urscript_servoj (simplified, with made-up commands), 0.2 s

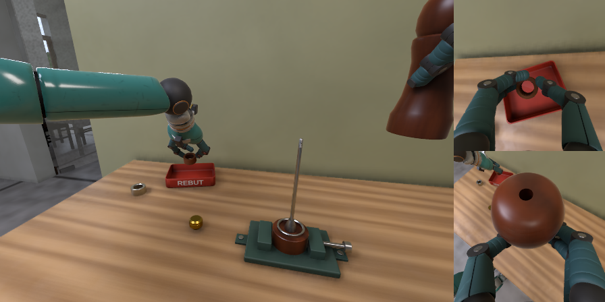R joints 64 54 -27 116 71 -81 108, 516 -110 298, 48 46 -75, 70 -71 1, 37, tips 0 -27 145, 12 28 147, -12 27 146. L joints 65 44 -51 65 34 -60 132, 713 326 83, 63 21 -75, 12 -98 -18, 19, tips 0 18 145, 12 -8 143, -12 -27 147. Torso joints 477. Base. Head 20 19. Camera 196 31 293, 89 32 -33, 34 -94 0
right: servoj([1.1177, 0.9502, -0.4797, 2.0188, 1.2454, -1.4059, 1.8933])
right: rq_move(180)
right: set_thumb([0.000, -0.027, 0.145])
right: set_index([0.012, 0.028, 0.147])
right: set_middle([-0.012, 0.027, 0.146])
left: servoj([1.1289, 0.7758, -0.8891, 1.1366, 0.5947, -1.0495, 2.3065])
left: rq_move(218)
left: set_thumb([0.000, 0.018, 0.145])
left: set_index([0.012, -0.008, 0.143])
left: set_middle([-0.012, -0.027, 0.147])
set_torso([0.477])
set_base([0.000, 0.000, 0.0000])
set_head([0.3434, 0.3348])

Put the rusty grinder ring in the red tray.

right: rq_move(210)
right: set_thumb([0.000, -0.009, 0.140])
right: set_index([0.012, 0.012, 0.143])
right: set_middle([-0.012, 0.013, 0.142])
left: servoj([1.1143, 0.7658, -0.8911, 1.1312, 0.5787, -1.0367, 2.3156])
left: rq_move(248)
left: set_thumb([0.000, 0.006, 0.140])
left: set_index([0.012, -0.009, 0.143])
left: set_middle([-0.012, -0.005, 0.140])
set_base([0.000, 0.000, 0.0001])
